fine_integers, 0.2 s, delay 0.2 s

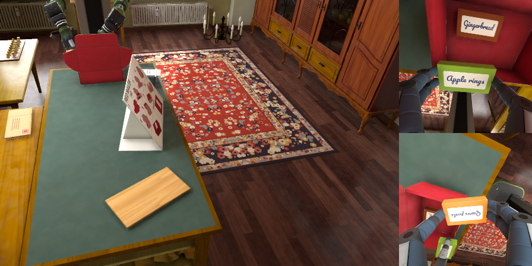R 586 -190 144, -5 12 -99, -92 -39 0, 73, tips 0 -45 145, 12 45 147, -12 45 147. L 598 6 118, -13 0 -99, 1 -100 0, 93, tips 0 56 146, 12 -55 147, -12 -54 146. Base. Camera 2459 -90 942, -74 29 -61, 32 95 6
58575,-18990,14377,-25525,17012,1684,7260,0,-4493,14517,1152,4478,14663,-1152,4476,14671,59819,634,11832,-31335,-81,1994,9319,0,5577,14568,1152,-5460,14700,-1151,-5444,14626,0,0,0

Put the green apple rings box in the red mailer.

59749,-19446,13904,-25523,17002,1632,5764,0,-3565,14491,1152,3636,14639,-1152,3631,14656,61921,-1514,11823,-31334,535,1884,7837,0,4579,14644,1151,-4692,14766,-1151,-4544,14662,-10,11,0
